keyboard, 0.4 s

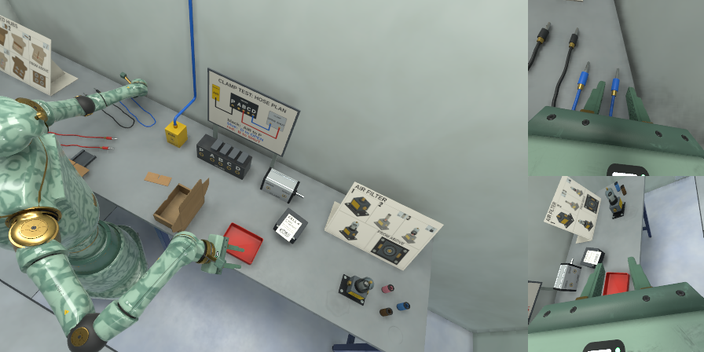R 70 888 253, 80 60 8, -13 30 -95, 42. L -610 1163 1270, -58 63 51, 68 2 74, 38. Base. Camera 2064, 14 83 54, 99 -17 0

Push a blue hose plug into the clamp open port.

L> a12 f22 w9 x3
